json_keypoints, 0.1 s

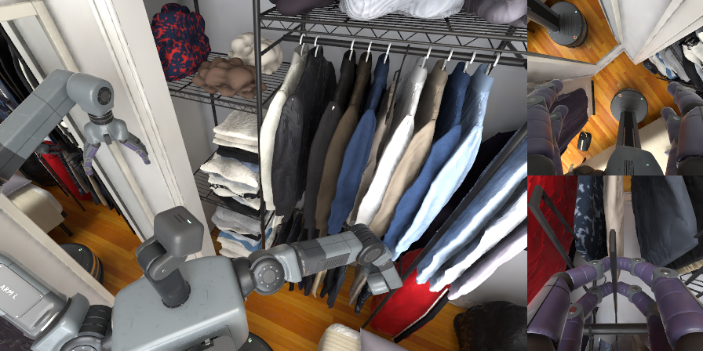R 167 -901 772, 54 -55 -64, 71 70 0, 0, tips 22 -10 174, 22 9 175, -22 8 175, -22 -9 175. L 535 121 1541, 16 15 -98, 10 -99 -13, 151, tips 22 88 176, 22 -88 176, -22 -88 176, -22 88 176. Camera -255 -122 2080, 69 -25 -68, -35 -94 -2
{"right": {"points": [102.1, -835.6, 848.8, 159.7, -908.4, 772.1, 173.9, -894.4, 772.0], "thumb": [22.1, -9.8, 174.4], "index": [22.1, 8.9, 174.6], "middle": [-22.1, 8.3, 175.3], "ring": [-22.1, -9.5, 175.5]}, "left": {"points": [515.0, 103.1, 1658.1, 543.1, 36.2, 1529.8, 526.2, 205.2, 1552.4], "thumb": [22.1, 87.6, 175.9], "index": [22.1, -87.6, 175.9], "middle": [-22.1, -87.6, 175.9], "ring": [-22.1, 87.7, 175.9]}}

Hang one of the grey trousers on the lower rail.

{"right": {"points": [93.7, -827.0, 837.7, 152.8, -901.4, 763.8, 167.0, -887.4, 763.7], "thumb": [21.8, 9.1, 164.6], "index": [22.1, -16.2, 162.6], "middle": [-22.1, -25.7, 152.3], "ring": [-22.1, 24.5, 154.1]}, "left": {"points": [514.8, 103.9, 1658.2, 542.8, 36.9, 1529.9, 526.0, 205.9, 1552.3]}}
